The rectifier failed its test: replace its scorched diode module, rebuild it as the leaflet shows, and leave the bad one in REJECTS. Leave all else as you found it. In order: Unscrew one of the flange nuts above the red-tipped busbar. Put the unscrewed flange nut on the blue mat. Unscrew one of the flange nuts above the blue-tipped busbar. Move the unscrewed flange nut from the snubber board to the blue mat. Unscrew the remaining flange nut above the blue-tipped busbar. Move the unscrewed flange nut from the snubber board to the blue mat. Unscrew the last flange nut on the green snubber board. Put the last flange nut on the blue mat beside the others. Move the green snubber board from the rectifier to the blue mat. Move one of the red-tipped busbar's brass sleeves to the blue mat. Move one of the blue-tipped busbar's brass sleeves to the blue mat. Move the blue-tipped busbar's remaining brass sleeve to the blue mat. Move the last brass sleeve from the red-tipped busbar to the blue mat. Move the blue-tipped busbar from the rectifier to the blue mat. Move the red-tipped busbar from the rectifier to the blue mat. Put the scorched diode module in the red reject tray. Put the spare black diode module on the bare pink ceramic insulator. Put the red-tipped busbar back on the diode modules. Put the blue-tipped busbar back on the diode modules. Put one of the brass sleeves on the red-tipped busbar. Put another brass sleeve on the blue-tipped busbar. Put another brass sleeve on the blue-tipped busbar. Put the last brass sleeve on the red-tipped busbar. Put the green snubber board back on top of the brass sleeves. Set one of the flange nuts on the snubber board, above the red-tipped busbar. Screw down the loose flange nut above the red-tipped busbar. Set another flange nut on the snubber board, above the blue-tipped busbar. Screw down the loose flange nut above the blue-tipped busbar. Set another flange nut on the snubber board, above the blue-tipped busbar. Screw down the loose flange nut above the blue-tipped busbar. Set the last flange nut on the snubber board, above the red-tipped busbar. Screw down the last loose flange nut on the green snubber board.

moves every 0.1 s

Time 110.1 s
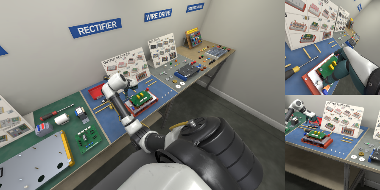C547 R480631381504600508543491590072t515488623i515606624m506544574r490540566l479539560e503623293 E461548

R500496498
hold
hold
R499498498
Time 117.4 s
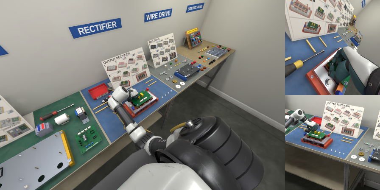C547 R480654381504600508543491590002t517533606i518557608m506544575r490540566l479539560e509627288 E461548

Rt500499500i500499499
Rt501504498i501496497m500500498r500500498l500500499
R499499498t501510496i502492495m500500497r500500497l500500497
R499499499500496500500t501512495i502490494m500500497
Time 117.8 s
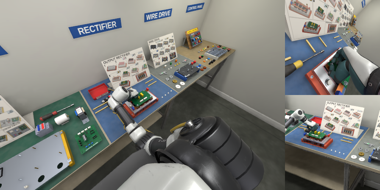C547 R480654381504600508543491590001t518534605i520556608m506544572r490540564l479539558e509627288 E461548

R499499500500477500500t501510495m500500497r500500497l501500497
R499500500500457500500t501511495i502488493m500500497r500500497
R500500500500447500500m500500497r500500497l501500498
R499500500500446500500m500500497r500500497l500500498
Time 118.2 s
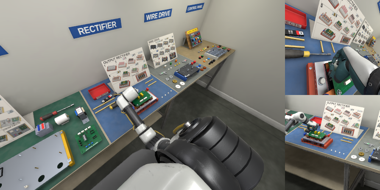C547 R480654382499600508485492598000t518535606i518556608m506544569r491540561l480539555e521630287 E461548

R499500500500448500500m500500497r500500497l500500498
R499500500500451500500
R498500500500452500500m500500497r499501498l500501498
R498500499500453500500
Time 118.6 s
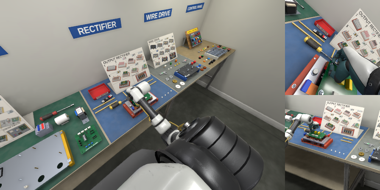C547 R479654382494600506424492565000t517535606i519556608m506544565r490540558l479540553e540628297 E461548

R498500499499451500500
R498500499499450500500m500501498r500501499l500501499
R498500499499449501500
R499499498500466501500
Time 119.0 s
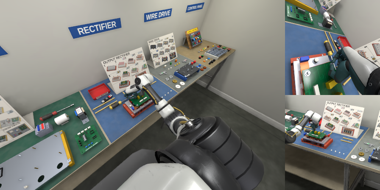C547 R478654381492600500400492501001t517535606i519556608m506545563r490541557l478541552e544618313 E461548

R499499498500486501500r500501499l500501499
hold
hold
Rt501509495i502490494r500501500
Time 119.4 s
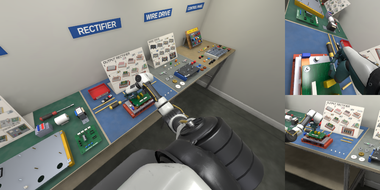C547 R478654381491600500401491495001t517535606i519556608m506545563r490543556l478542551e543617315 E461548

Rt501504498i501496498
Rt500499500i500501500r500499500
Rt500497500i500503500r500499500
Rt500495500i499504500
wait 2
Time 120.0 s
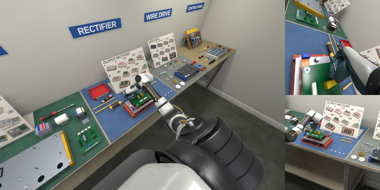C547 R478654381491600499401491495007t517531606i518560608m506545563r490542556l478542551e543617315 E461548

Ri500501500
R501499500500502500500
R502498500500520500500
R502497500500540499500t500498501
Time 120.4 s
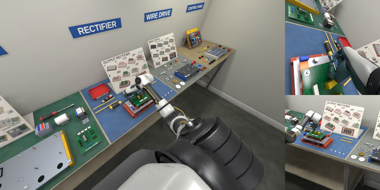C547 R479654381492600501401492514008t517530606i518561608m506545563r490542556l478542551e545618313 E461548

R501497498500549500500i500501500m500500501r500500501l500500501
R500496497501549501500t500500501i500502500m500500502r500500502
R500497498501549500500t500502500m500499506r500499504l501498503
R499498499501548500500m500500506l501497504
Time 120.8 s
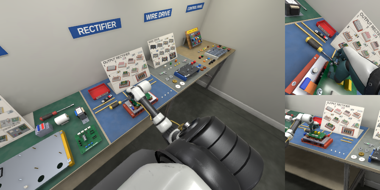C547 R479653382494600505433492574008t518530607i518562608m506544567r490541559l478541553e541627299 E461548

R499499499501549500500m500500506r500499506l501498505
R500499498501551499500m500500505
R500498498501551499500m500499504r500500504
R499499497501554499500l500500502
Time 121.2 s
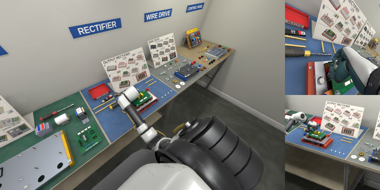C547 R480654381499600508499492600007t518531606i518563608m506544573r490540565l479539557e522630287 E461548

R499500497501555499500m500500502r500500502
R499499498501539499500l500500502
hold
R500499499500504499500
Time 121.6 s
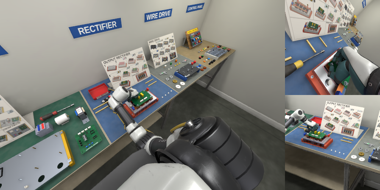C547 R481654381503600508542492590007t517531606i518563608m506544574r490540566l479539559e510627288 E461548

hold
Rt500503501i500496500
Rt500505501i500495500
Rt500504500i501495500
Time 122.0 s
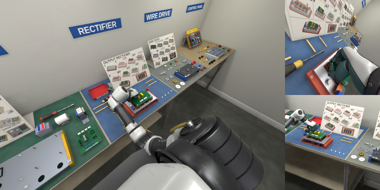C547 R480654381504600507543492590002t518534607i518559608m506544574r490540566l479539560e509627288 E461548

Rt500499500i501495500
Rt500497500i500497500
Rt500502498i500496497m500500499r500500499l500500499
Rt501508496i501493495m500500497r500500497l500500497
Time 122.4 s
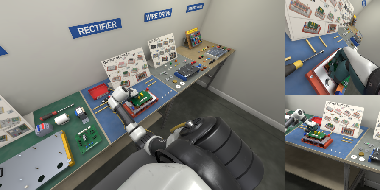C547 R480654381504600507543492590002t518533606i518557608m506544574r490540566l479539559e509627288 E461548

Rt501513494i502490493l501500497
R499499499501499500500m500500497r500500497
R500499500500482500500i502489494m500500497r500500497l501501498
R500499501500460500500i502488493m500500497l500500498
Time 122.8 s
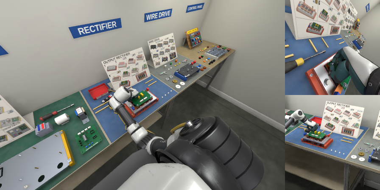C547 R480654381502600508527492596002t517534606i518557608m507544570r491540562l479540556e511628288 E461548

R500500501500448500500t502513494m500500497r500500497l500500498
R500500501500446500500m500500497l500500498
R499500501500447500500m500500497r499500497l500501498
R498500500500449500500
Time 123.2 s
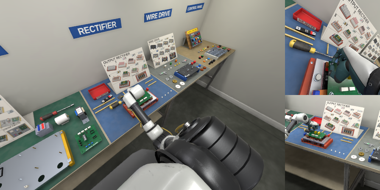C547 R480654382497600507454492588001t517534606i519556608m507544566r490540559l479540553e530630291 E461548

R498500500500451501500m500500497r500501498l500501498
R498500499500452501500
R498500499500452500500
R498500499500450500500m500501499r500501499l500501499
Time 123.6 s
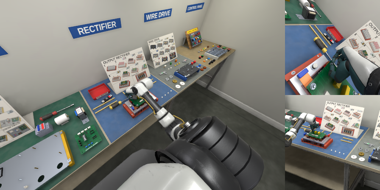C547 R479654382493600504408492539001t516534606i519556608m507544563r490541557l479541551e545624304 E461548

R498500499499448501500
R498499498499460501500
R499499498500481501500t503513493r499501499
hold
